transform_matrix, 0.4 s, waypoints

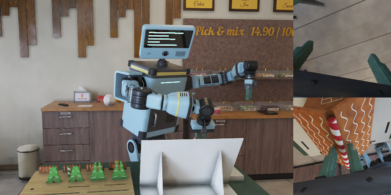R 470 -143 978, -35 24 -91, -58 -81 0, 22. L 415 431 1151, 0 -1 -100, -35 94 0, 110. Base. Camera 1323 -1241 1367, -75 65 -12, 66 76 0
right matrix: 0.738 -0.580 -0.345 0.470 -0.527 -0.815 0.243 -0.143 -0.422 0.003 -0.906 0.978; gripper: 0.022
left matrix: -0.936 -0.352 -0.005 0.415 -0.352 0.936 -0.007 0.431 0.007 -0.005 -1.000 1.151; gripper: 0.110
base: 0.000 0.000 0.000

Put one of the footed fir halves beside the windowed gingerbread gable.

right matrix: 0.738 -0.580 -0.344 0.470 -0.527 -0.815 0.243 -0.144 -0.421 0.002 -0.907 0.992
